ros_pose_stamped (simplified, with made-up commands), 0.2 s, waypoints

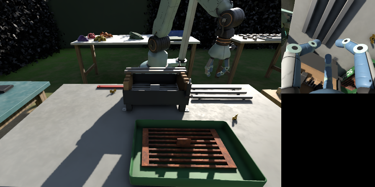R 336 207 166, -14 1 -99, 98 -14 -15, 38, tips 0 -27 147, 24 14 147, -23 14 147. Base. Camera 996 -228 451, -86 8 -50, 10 99 -2
pose: {position: {x: 0.3365, y: 0.2071, z: 0.1663}, orientation: {x: -0.753, y: -0.654, z: 0.050, w: 0.053}}
gripper: {position: 0.0385}
thumb: {thumb_x: 0.0000, thumb_y: -0.0270, thumb_z: 0.1467}
index: {index_x: 0.0238, index_y: 0.0137, index_z: 0.1469}
middle: {middle_x: -0.0234, middle_y: 0.0139, middle_z: 0.1469}
base: {forward: 0.0000, left: 0.0000, turn_left: 0.000}

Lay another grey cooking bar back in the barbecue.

pose: {position: {x: 0.3443, y: 0.2506, z: 0.1284}, orientation: {x: -0.753, y: -0.654, z: 0.045, w: 0.055}}
gripper: {position: 0.0382}
thumb: {thumb_x: 0.0000, thumb_y: -0.0273, thumb_z: 0.1466}
index: {index_x: 0.0237, index_y: 0.0139, index_z: 0.1467}
middle: {middle_x: -0.0238, middle_y: 0.0137, middle_z: 0.1466}
